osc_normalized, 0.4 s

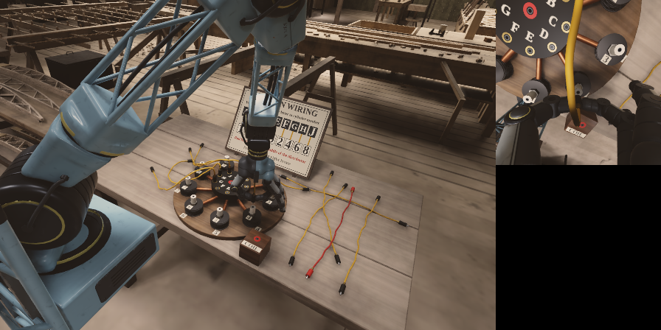R 557 -165 980, 1 -1 -100, 43 -90 1, 7, tips 0 -17 157, 30 98 175, 0 13 160, -30 95 176. Base. Camera -124 -454 1621, 75 35 -56, 46 -88 6

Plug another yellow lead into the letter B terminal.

[0.028, 0.023, 0.341, 0.001, 0.009, -0.071, 1.00, 0.000, 0.000, 0.000, 0.000, 0.000, 0.000, 0.000, 0.000, 0.000, 0.000, 0.000, 0.000, 0.000, 0.000, 0.000]
